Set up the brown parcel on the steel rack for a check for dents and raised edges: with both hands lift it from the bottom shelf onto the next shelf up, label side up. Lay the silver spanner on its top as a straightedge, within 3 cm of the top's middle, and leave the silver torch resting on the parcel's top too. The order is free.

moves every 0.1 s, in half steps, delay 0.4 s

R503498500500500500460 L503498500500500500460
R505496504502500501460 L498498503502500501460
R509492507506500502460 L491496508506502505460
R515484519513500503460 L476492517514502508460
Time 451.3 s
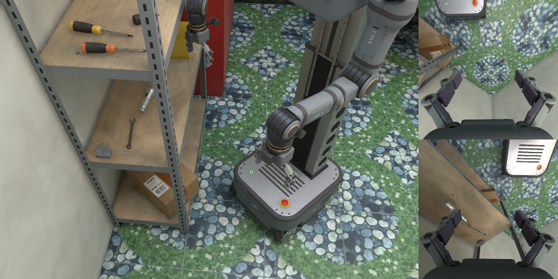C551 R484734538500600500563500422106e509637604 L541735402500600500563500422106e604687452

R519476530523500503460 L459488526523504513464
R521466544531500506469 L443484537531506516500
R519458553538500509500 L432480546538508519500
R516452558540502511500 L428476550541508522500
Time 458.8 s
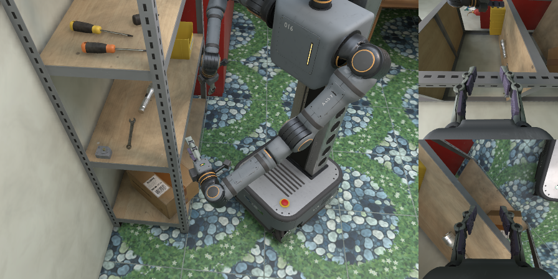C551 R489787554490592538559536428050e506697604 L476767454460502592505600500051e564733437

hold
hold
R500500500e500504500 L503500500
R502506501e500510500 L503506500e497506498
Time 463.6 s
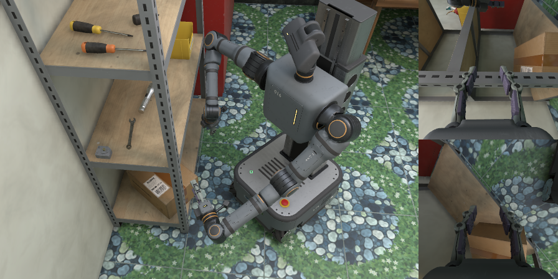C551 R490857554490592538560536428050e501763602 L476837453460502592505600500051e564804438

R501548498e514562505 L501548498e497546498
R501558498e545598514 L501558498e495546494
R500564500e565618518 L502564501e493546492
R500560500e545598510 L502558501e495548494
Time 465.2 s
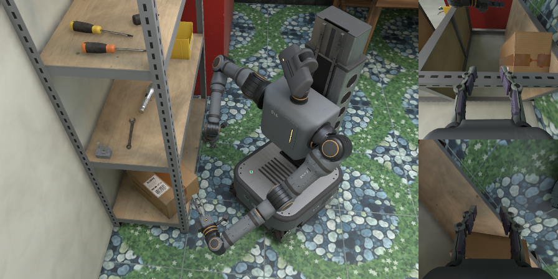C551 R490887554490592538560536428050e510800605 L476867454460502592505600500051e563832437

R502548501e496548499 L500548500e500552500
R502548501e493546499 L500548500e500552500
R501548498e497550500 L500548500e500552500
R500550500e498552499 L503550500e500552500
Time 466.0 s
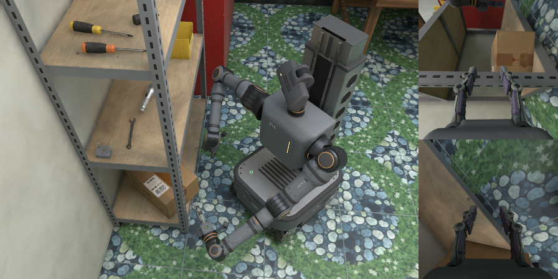C551 R490905554490592538560536428050e510818604 L476885454460502592505600500051e563849437

R502550501e497550500 L500550500e498552499
R500548500e491544498 L502548501e500554500
R500542500e461514492 L502542501e504556505
R500532500e435484482 L500532500e505554506
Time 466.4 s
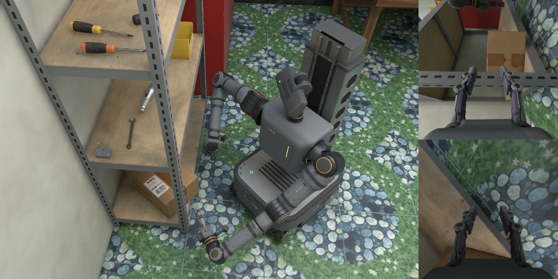C551 R489913554490592538559536428050e510827604 L476893454460502592505600500051e563858436

R502520501e448482485 L500520500e504538505
Re475492490 Le502518501
R500502500
hold
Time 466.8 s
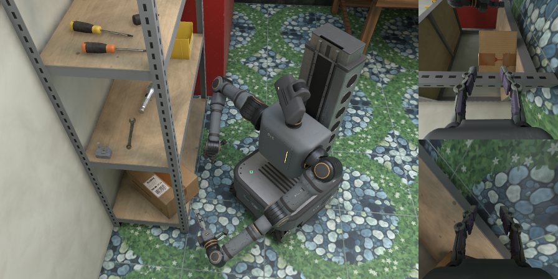C551 R489922554490592538559536428050e508833604 L476902454460502592505600500051e563867437

hold
R499498502
R488492499502498504500
R475482496503498510500e489494494
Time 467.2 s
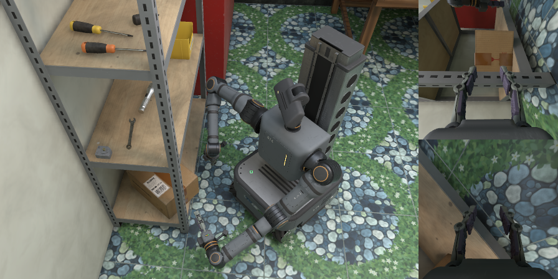C551 R490925554490592538560536428050e501831602 L476904454460502592505600500051e564872438

R450464489504496518500e479490488
R427446483508494526500e479486488
R406430480508494532500e485498491
R395420479509494537500e495514494
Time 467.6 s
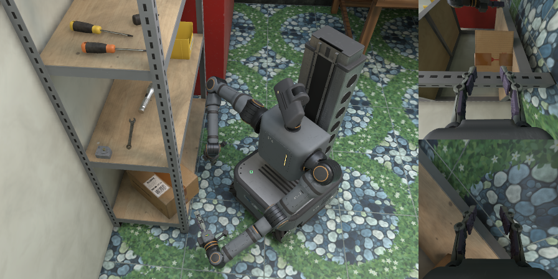C551 R489925554490592538560536428050e502831602 L476904454460502592505600500051e564872437

R392410479509494540500e495514494
R395404479509494540500e496516492
R400396478509494537500e487500490
R406392477506494535500e481496485
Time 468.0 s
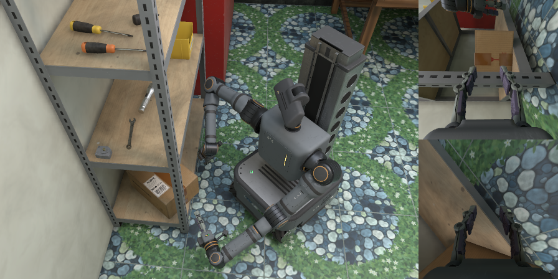C551 R478917551478589540556546431050e499830600 L476905454460502592505600500051e564872438

R411386474503496532500e474474485
R415388469498496532500e477476487
R415398462491496528500e489504489
R415416456482498526500e504556488
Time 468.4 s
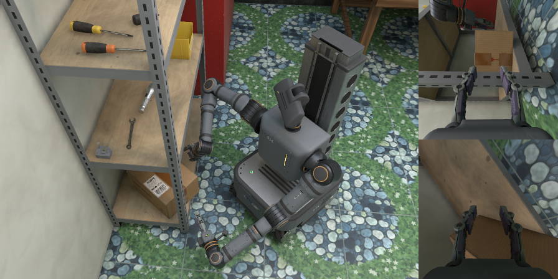C551 R461902547458580543547560435050e497832599 L476905454460502592505600500051e564872438

R407442453473502522500e516602477
R403466452465506516500
R400488450461508508500
R402500447457508500500
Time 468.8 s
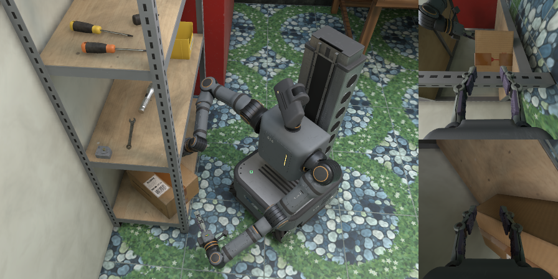C551 R446884542444572542537567436050e493829597 L476905454460502592505600500051e564872438

R417506443456508491500
R435508440458508485500
R458510437460508479500
R475512438462506473500
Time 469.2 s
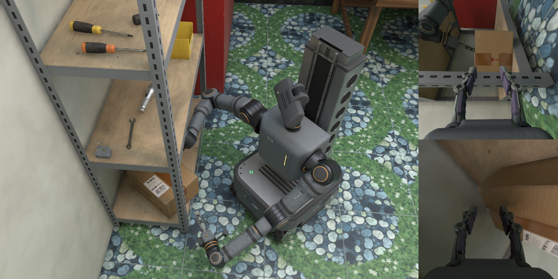C551 R430876534439573530530557423050e495847591 L476905454460502592505600500051e564872438

R490514444466504469500
R501516453470504464500
R508516463477504462500
R512516474482502461500
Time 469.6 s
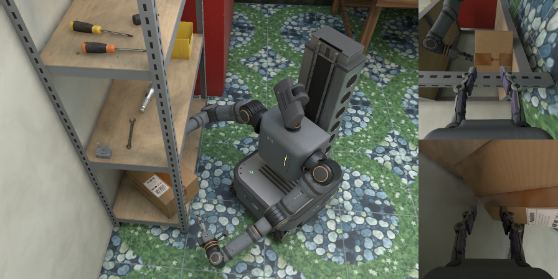C551 R418878525447584515529534410050e493859577 L476905454460502592505600500051e564872438

R515520484487500467500
R513522490492500474500
R509520495495500484500
R504516498
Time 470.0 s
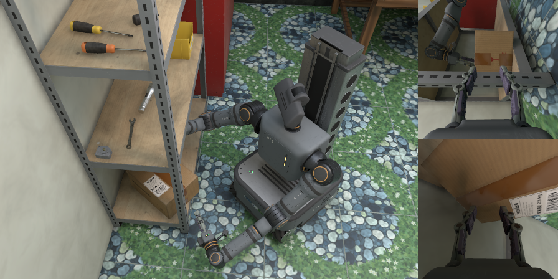C551 R417881516466594500530511405050e489862568 L476905454460502592505600500051e564872438

hold
hold
hold
hold
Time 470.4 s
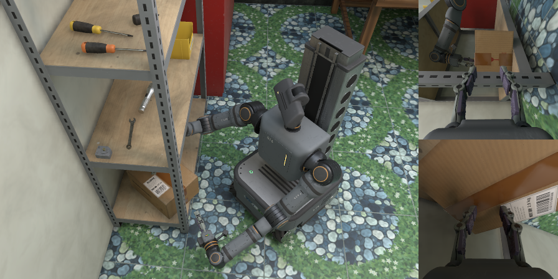C551 R419885514482598495531501405050e487862563 L476905454460502592505600500051e564872438

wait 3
R500496500
hold
hold
R502500501500502500500
R503504502500504500500
R503514502500506500500
R505520506500506500500
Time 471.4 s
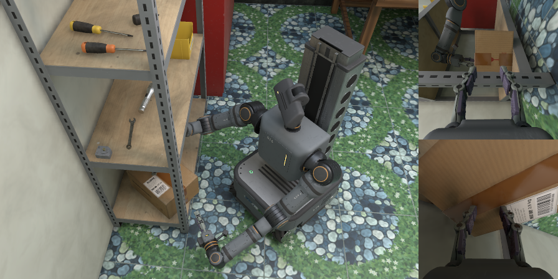C551 R419886514483598494531500405050e487862563 L476905454460502592505600500051e564872438

R507520521501508498500
R513522538501512496500
R519524560503518490500
R522524573505522486500
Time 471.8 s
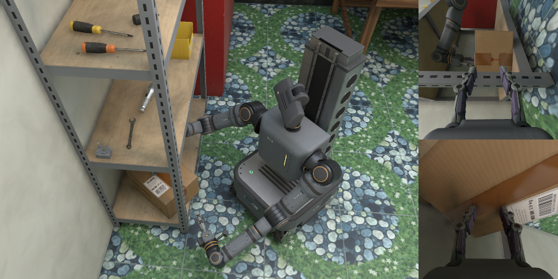C551 R419887514483598495529500404050e487862563 L476905454460502592505600500051e564872438

R522522576505522484500
R521522574505522481500
R520522572504522478500
R518522568506522476500
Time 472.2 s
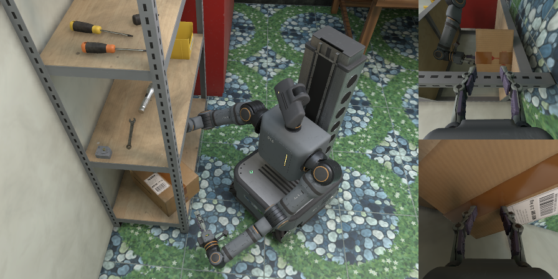C551 R421888521485599496522499402052e488860570 L476904454460502592505600500051e564872438

R520522566506520476500
R520520566506520476500
R521518564506520476500
R522518563504520475500
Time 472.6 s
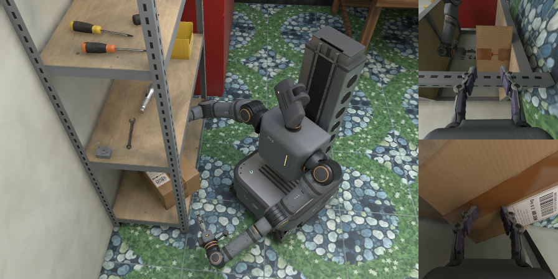C551 R424888532495600498509498400053e489851580 L476904454460502592505600500051e564872438

R521518554503516477500
R517518546504514482500
R513518533
R509520517
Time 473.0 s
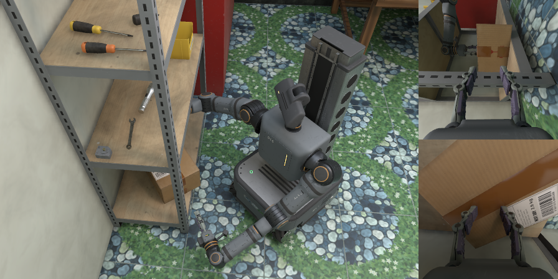C551 R426888542507600498497498400052e489844586 L476904454460502592505600500051e564872438

R508520509504502495500 L500500500
hold
hold
R506516505
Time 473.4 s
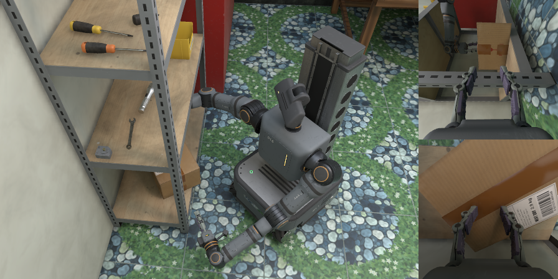C551 R427888548515599497490498400052e489839589 L476904454460502592505600500051e564872438

R506510502505502496510
R505496496504502495500
R506482492502502494503
R509464482495504494500
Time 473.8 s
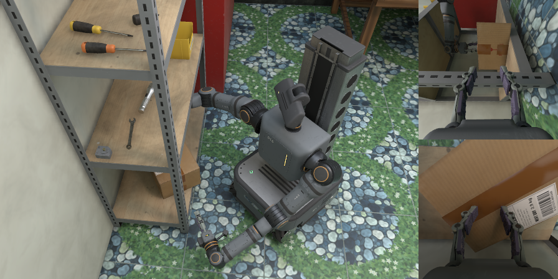C551 R427888548515599496490498400053e489838590 L476904454460502592505600500051e564872437

R512454471489508491500
R518458461478512486500
R525470448472518481500
R530478442470522477500
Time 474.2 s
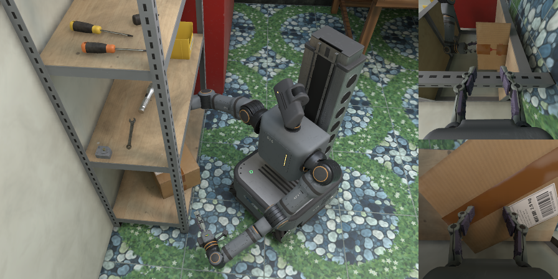C551 R428887548518598497489499401061e489840588 L476905454460502592505600500051e564872438

R535482439474524475494
R542488439483528476500
R548494441496530479500
R554502443509534482500
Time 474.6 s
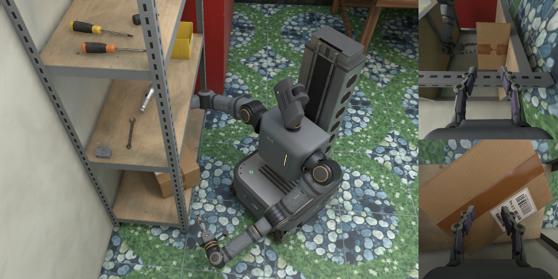C551 R431881541525595483481488403056e488840587 L476905454460502592505600500051e564872438

R557508446518534484500
R555518452521532489500
R548524458519528492500
R533528470512520494500
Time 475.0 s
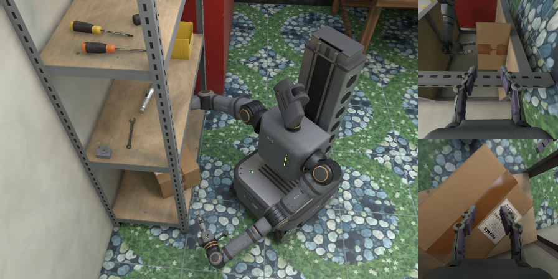C551 R438879530533590471464484408050e488840587 L476905454460502592505600500051e564872438

R522528482508512496500
R512518491
hold
hold
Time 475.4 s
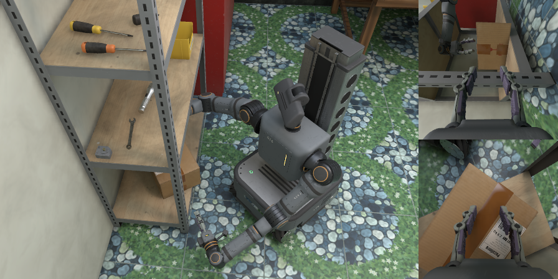C551 R447882522534591476447497415050e489844586 L476905454460502592505600500051e564872438

hold
R502502501
R500508503
R503516500
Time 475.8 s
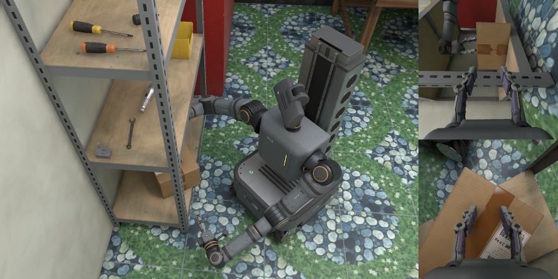C551 R448886521535591477444500417050e490848585 L476905454460502592505600500051e564872438

R506520495498502499500
R519520479498508499500
R531524461498514499500
R541524441500520500500
R542524429500526500500
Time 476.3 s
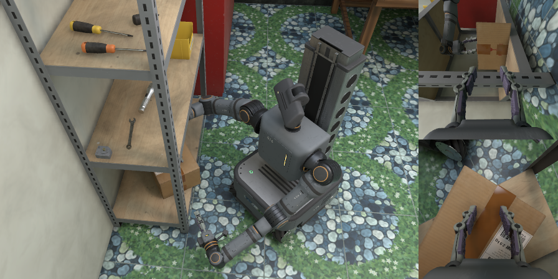C551 R448887521535591477444500417050e491848585 L476904454460502592505600500051e564872438

R540522422498528499500
R535522419497530498500 L500500500
R527522417495530496500
R521522415494530495500
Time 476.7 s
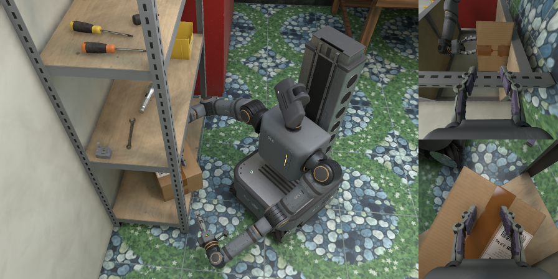C551 R453887514533591474437500422052e491850585 L476904454460502592505600500051e564872437

R516522411491530493500
R511522407488530493500
R506522424491524495500
R503522441494518498500
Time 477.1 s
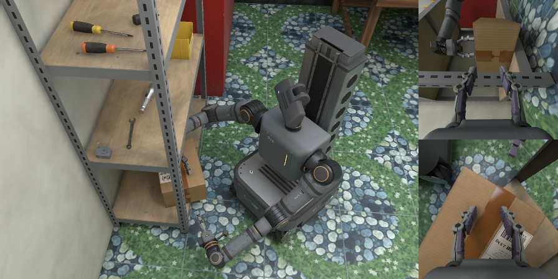C551 R458888501529590468425500433054e493859579 L476904454460502592505600500051e564872437

R502522461
hold
hold
hold
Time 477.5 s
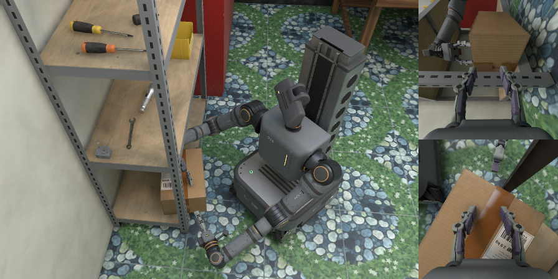C551 R460888488527587459416500445053e495869567 L476904454460502592505600500051e564872437

R502518494 L498502506500502500500
R501514496497504500510 L495506514
R499500502 L489514524500504503500
R497486508496504499500 L483518535
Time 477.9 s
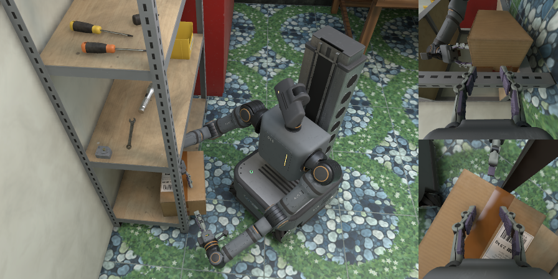C551 R460887485526587458415501448054e496871562 L476904454460502592505600500051e564872438

R492468517496504495500 L483518535
R485452529495506486500 L488512531499500502500
R474454540494510475491 L492508519499498502500
R467466553493516467500
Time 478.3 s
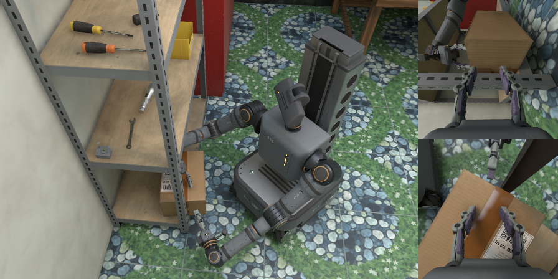C551 R459887485526587458414501448058e496871563 L475906456462501592504600500051e562871437

R461478563489518461500
R462484569489520459500
R461488573488522457500 L503498500
R464488576486524459500
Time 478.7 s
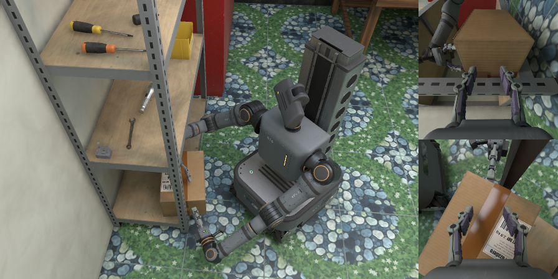C551 R456881490533583454413508452065e492865568 L472909461462501592503600500051e558866437

R467490578487524462500
R470490581487524462494
R472492582485526463500
R473492583484528462500
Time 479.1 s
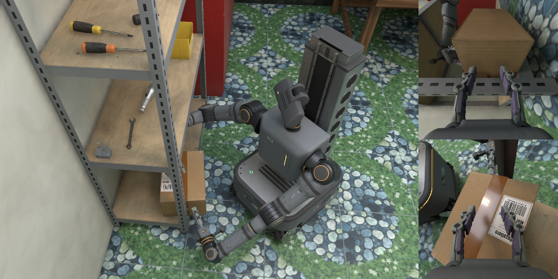C551 R450879502546570445412527461056e490856577 L472909461461501592503600500051e558866437

R476494586485528463500
R477494588484528465500
R480494591484530465500
R483494593483530466500
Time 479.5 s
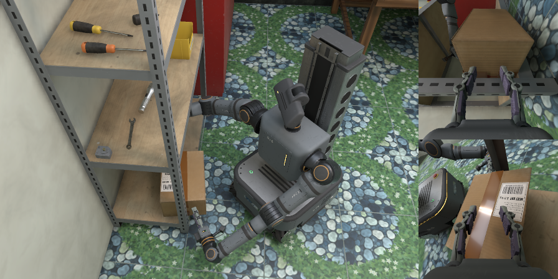C551 R444877516551553432415544471050e490848584 L472909461461501592503600500051e558867437

R485496597485532468500
R489504598486534469500
R495524595488536470500
R504546586488536470500
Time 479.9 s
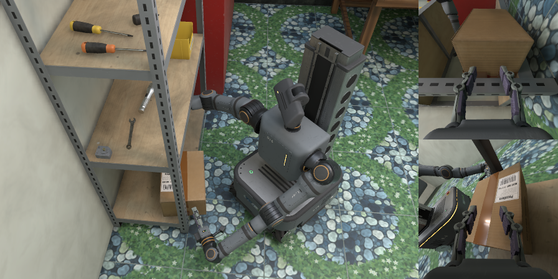C551 R440876531547536419422559481050e492843590 L472909461461501592503600500051e558867437

R515576565487534472500
R526602541487532472500
R535620514487530472500
R540624498487530472500
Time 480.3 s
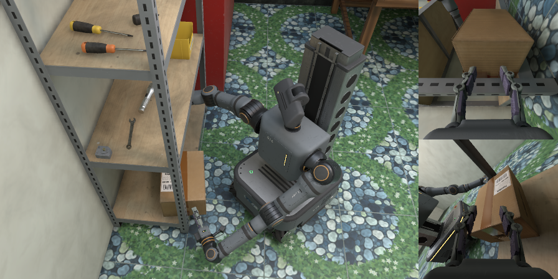C551 R437878547534521408431572490050e494840594 L472909461461501592503600500051e558867437

R538610487488526476500
R531590486490520480500
R521556489494512488500
hold
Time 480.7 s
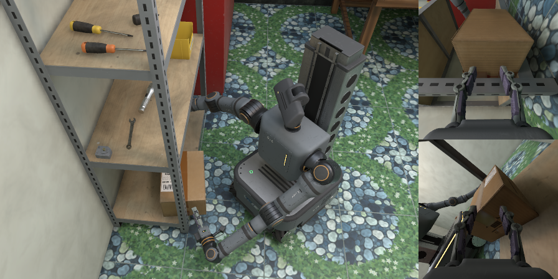C551 R441896554518508402443582496050e499850592 L472909461461501592503600500051e558867437

hold
hold
hold
hold
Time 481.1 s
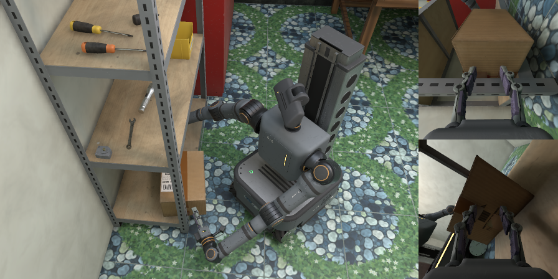C551 R446910552507501400452588497050e503861587 L472909461461501592503600500051e558867437

hold
L497496500
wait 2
L500498500
hold
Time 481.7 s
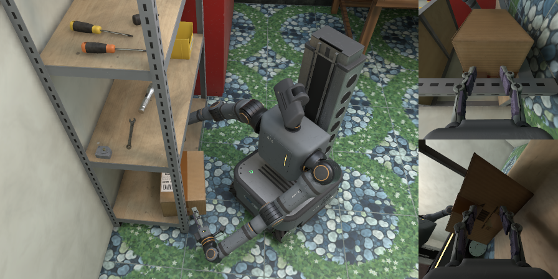C551 R446910552507501400452588498050e504862587 L472909461461501592503600500051e558867437

hold
hold
R502498494 L499498504
R504498488 L498496509
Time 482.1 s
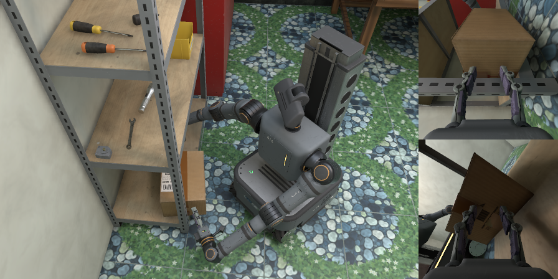C551 R446910552507501400452588498050e504862587 L472909461461501592503600500051e557866437

R509496479 L495496519
R512496471 L496496525
R512496469 L493496528
R509496472 L493498528
R507498478 L493498522
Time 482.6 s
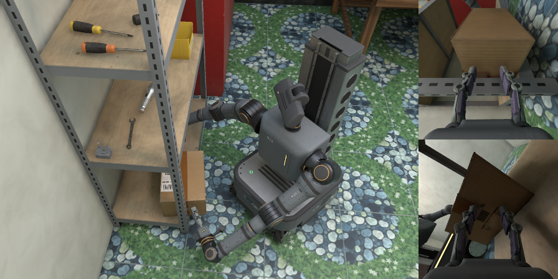C551 R446911551507501400452588498050e504862587 L472909462461501592503600500051e557865437

R507498478 L493498525
R507498478
L493498522
L493498522500500500496
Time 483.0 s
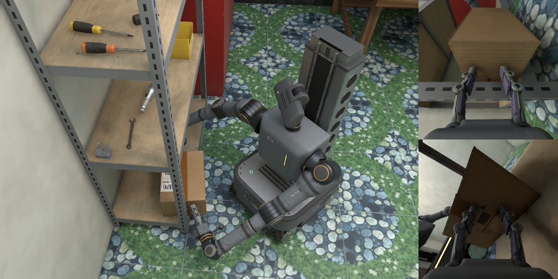C551 R448910548507502400452588498051e507860590 L471909465461501592503600500052e558867439

hold
hold
hold
hold
